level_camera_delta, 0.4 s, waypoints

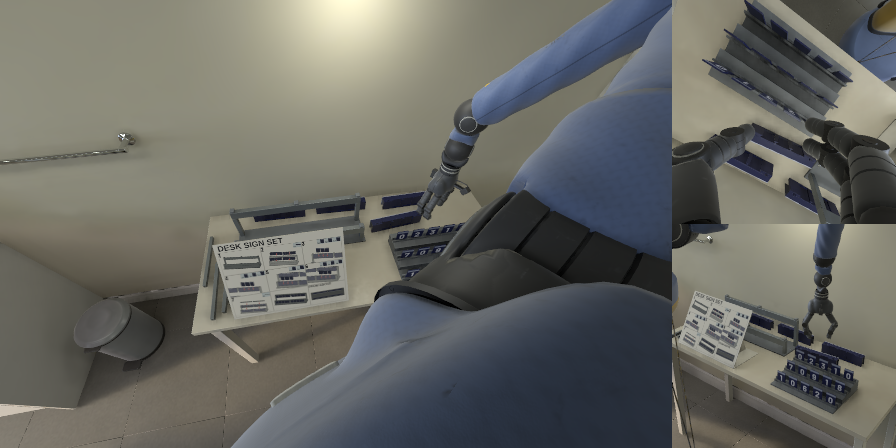R 352 722 634, -1 100 -1, -78 -1 -63, 64, tips 0 -50 177, 15 37 178, -15 37 178. Base. Head -41 52. Camera 955, 0 79 61, 100 0 0

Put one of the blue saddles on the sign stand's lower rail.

R494524519500473500483t500515499i500491499m500491499 B500500500 E501500
